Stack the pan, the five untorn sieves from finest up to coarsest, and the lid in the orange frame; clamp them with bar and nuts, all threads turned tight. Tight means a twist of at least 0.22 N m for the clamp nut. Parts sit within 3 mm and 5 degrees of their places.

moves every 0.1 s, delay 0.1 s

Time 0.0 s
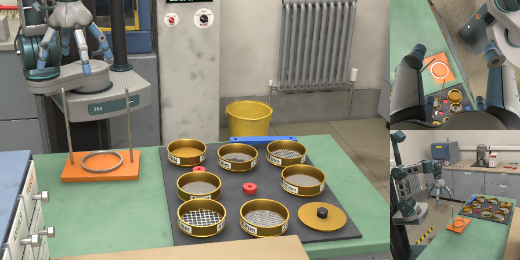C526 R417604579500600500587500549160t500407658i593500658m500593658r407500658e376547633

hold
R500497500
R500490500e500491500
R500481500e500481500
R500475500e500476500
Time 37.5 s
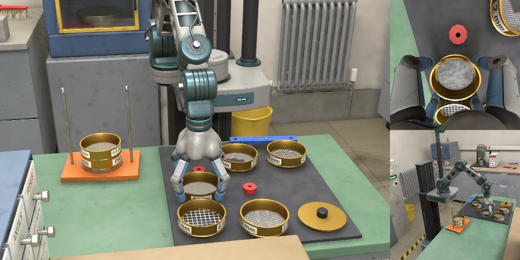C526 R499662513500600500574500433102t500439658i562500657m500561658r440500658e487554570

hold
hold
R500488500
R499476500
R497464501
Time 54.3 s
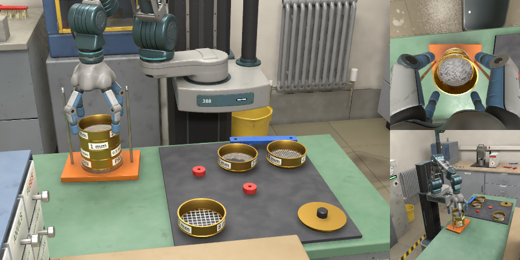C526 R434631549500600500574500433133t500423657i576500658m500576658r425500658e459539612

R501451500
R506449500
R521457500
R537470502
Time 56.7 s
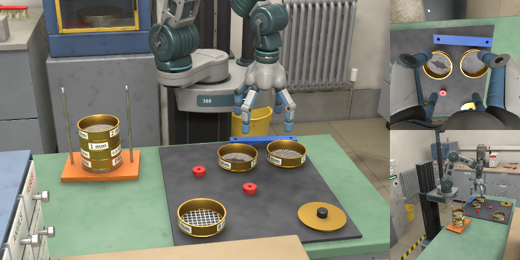C526 R547638555499600500577501436135t500423657i577500658m500577658r423500658e500538596

R539524501
R528526500
R515525500
R505520500
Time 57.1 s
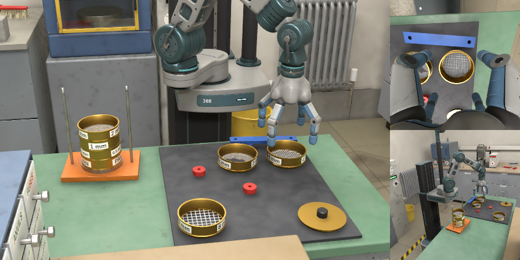C526 R560648555499600500577501437135t500423657i577500658m500577658r423500658e513542590

R500512500
hold
hold
hold
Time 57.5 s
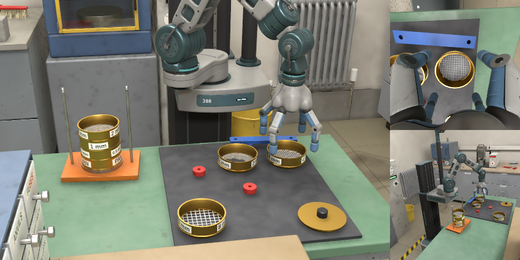C526 R560651555500600500577500437135t500423657i577500658m500577658r423500658e514543589

hold
R500507500t500505500i496500500m500495500r504500500
R500514500
R500519500t500505500i496500500r504500500
R500519500t500505500i495500500m500495500r504500500
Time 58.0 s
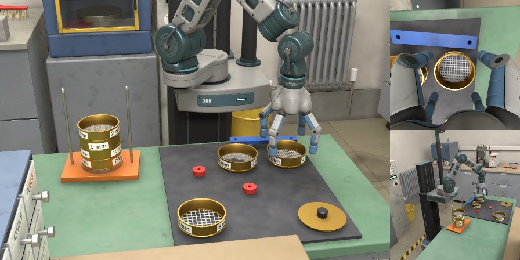C526 R560654555500600500577500437128t500426657i574500658m500573658r426500658e515544588

R499517501t500505500m500495500r504500500
R499513500t500505500i495500500m500495500r504500500
R500507500t500505500i495500500m500495500r504500500
Rt500505500i495500500m500495500r504500500
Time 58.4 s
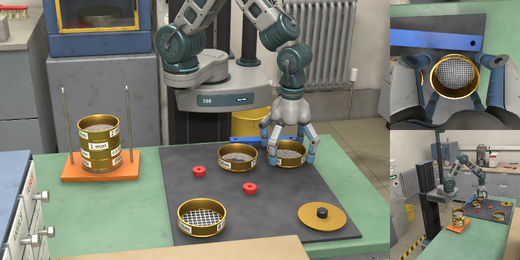C526 R560662555500600500577500437115t500433657i569500658m500568658r430500658e518546586

Rt500505500i495500500m500495500r504500500
Rt500505500i495500500m500495500r504500500
Rt500501500i495500500m500495500r504500500
Ri495500500m500499500r504500500
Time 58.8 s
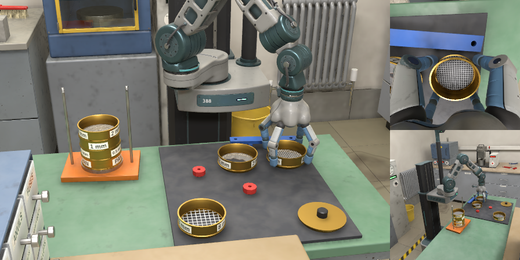C526 R560662555500600500577500437105t500438657i563500658m500563658r435500658e518546586

Rt500499500i499500500r505500500
Rr505500500
Rt500501500i499500500r501500500
Rt500507500i489500500m500490500r510500500
Rt500514499i479500498m500480498r519500498
Rt500517498i473500496m500473496r526500496
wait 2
R500488500
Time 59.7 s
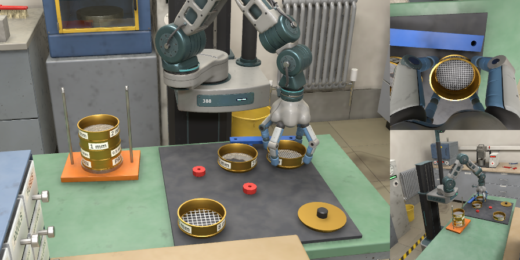C526 R560662555500600500577500437101t500440657i560500658m500560658r440500658e518546586

R499476500
R495464500
R488459500
R476457499
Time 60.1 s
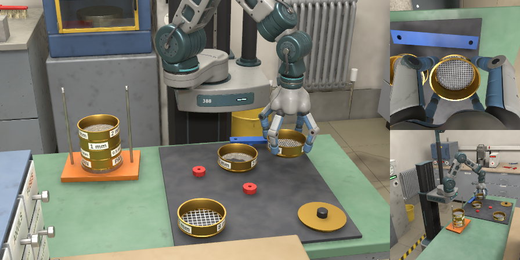C526 R558649555500600500577500437101t500440657i560500658m500560658r440500658e511541591

R464460498
R456465497500501500500
R452470497
R450473498500501501500
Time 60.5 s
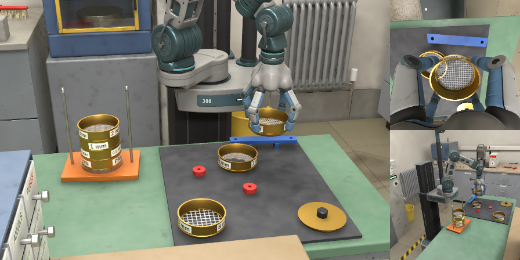C526 R544636554501600500577499436101t500440657i560500658m500560658r440500658e499537597

R449473498
R449473498
R450473497501501501500
R450473497
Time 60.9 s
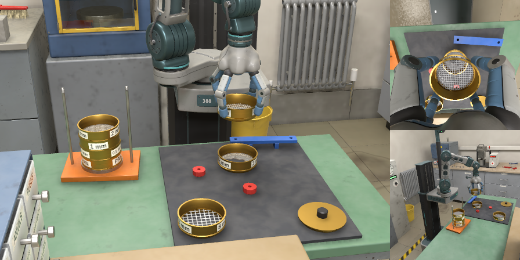C526 R522624554500600500577499436101t500440657i560500658m500560658r440500658e485534608

R450473497500501500500
R449473498500501500500
R449473498500501501500
R450473497500501501500
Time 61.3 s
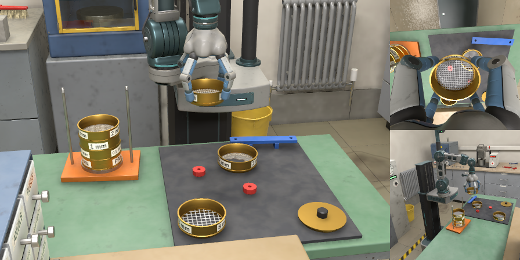C526 R502613553501600500576499435101t500440657i560500658m500560658r440500658e476534618

R450473497
R449474497500501501500
R448476497e491501503
R448478497
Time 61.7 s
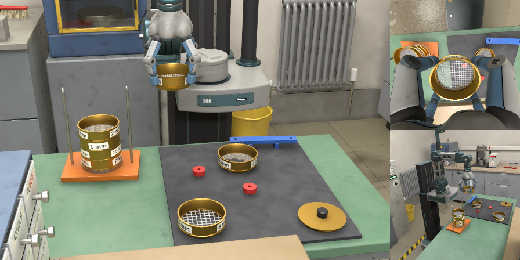C526 R481602552500600500575499434101t500440657i560500658m500560658r440500658e473534623

R447480498500501500500
R446484497
R445488496500501501500
R445495497
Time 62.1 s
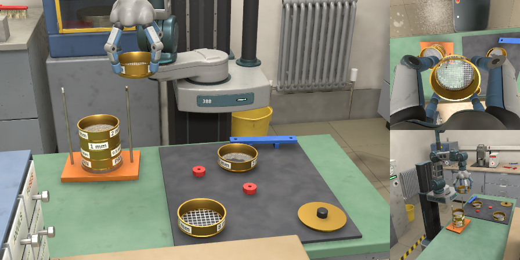C526 R458595551501600500575499433101t500440657i560500658m500560658r440500658e469534623

R447504497
R454521498
R464537498
R480548498
